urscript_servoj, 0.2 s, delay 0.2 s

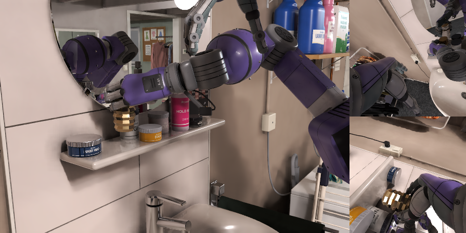R joints -7 141 43 109 -127 64 -161, 597 -280 1310, 48 -80 -35, 86 51 0, 39, tips 15 11 125, 21 66 126, 4 65 125, -13 63 122. L joints 163 7 -76 68 96 -109 64, 419 -41 1436, 0 0 -100, -100 0 0, 96, tips 15 12 123, 21 -106 124, 4 -106 125, -13 -107 122. Torso joints 456. Camera 574 512 1436, -12 -97 -20, -99 13 -1
servoj([-0.1144, 2.4625, 0.7517, 1.9012, -2.2116, 1.1234, -2.8151]) # right
rq_move(150) # right
set_thumb([0.015, 0.011, 0.125]) # right
set_index([0.021, 0.066, 0.126]) # right
set_middle([0.004, 0.065, 0.125]) # right
set_ring([-0.013, 0.063, 0.122]) # right
servoj([2.8374, 0.1237, -1.3206, 1.1841, 1.6763, -1.9066, 1.1094]) # left
rq_move(0) # left
set_thumb([0.015, 0.012, 0.123]) # left
set_index([0.021, -0.106, 0.124]) # left
set_middle([0.004, -0.106, 0.125]) # left
set_ring([-0.013, -0.107, 0.122]) # left
set_torso([0.456])

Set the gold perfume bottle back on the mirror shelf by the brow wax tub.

servoj([0.0752, 2.4452, 0.7973, 2.0555, -2.0381, 1.3613, -2.8161]) # right
rq_move(190) # right
set_thumb([0.015, 0.033, 0.122]) # right
set_index([0.021, 0.053, 0.122]) # right
set_middle([0.004, 0.059, 0.124]) # right
set_ring([-0.013, 0.061, 0.121]) # right
servoj([2.8419, 0.1212, -1.3195, 1.1789, 1.6762, -1.9087, 1.1071]) # left
set_torso([0.455])
